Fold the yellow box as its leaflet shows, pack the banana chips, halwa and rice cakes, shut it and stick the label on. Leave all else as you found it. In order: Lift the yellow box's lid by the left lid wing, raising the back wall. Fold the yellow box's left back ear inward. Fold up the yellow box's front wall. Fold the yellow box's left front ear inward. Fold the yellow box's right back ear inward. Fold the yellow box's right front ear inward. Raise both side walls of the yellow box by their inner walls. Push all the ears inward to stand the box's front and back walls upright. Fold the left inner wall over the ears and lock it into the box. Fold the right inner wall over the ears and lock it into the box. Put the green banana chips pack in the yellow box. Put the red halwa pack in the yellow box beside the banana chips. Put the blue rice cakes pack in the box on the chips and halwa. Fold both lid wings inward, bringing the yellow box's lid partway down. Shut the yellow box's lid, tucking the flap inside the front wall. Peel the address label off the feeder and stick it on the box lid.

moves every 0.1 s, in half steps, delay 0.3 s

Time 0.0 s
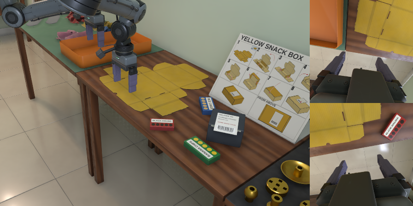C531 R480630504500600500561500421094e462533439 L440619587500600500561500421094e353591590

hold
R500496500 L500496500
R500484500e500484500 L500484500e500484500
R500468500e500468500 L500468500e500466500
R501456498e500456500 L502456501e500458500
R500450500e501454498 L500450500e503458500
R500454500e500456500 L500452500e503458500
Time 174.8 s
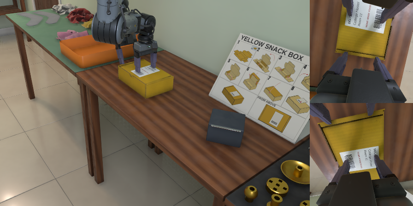C531 R498643570502600502580497560076e471569487 L479645594521593471420500440080e428532660

R501508498
R499512497
R498514499
R500514500
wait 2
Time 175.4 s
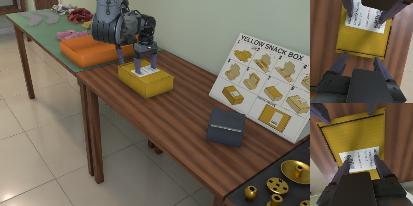C531 R498644570502600502580497560076e470569487 L479645594521593471420500440080e428532660

R499478486 L494490506
R498444470 L488462510
R497436446 L479444505
R497450421 L468446505
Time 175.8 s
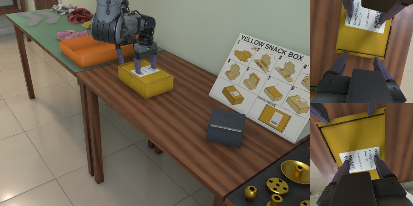C531 R498644569502600502580497560076e470569488 L479644594521594472420500440080e428532660

R493462403 L455454503
R495468400 L448458499
R496470398 L447458501
R495472407e486468416 L451462503
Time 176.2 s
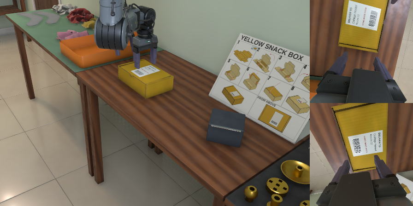C531 R498631553502600502580497560076e474567467 L472632596520594473420500440080e419524666

R497482442e494480452 L468478501
hold
hold
hold
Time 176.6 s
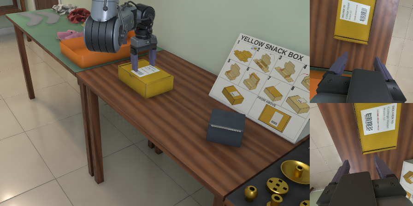C531 R497625535502600502580497560076e472562452 L462624596520594473420500440080e411519668

R499502497
hold
hold
hold
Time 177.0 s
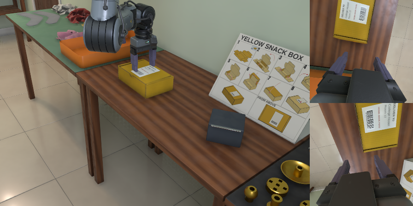C531 R497625534502600502580497560076e472562450 L462624596520594473420500440080e410519669

L500500500
hold
hold
hold
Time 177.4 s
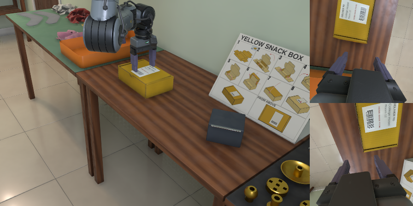C531 R497625534502600502580497560076e472562450 L462624596520594473420500440080e410519669

hold
hold
hold
hold
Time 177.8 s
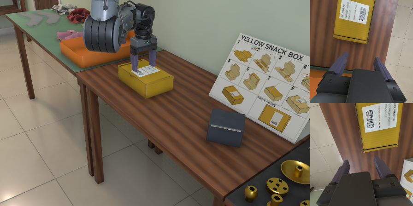C531 R497625534502600502580497560076e472562450 L462624596520594473420500440080e410519669

done
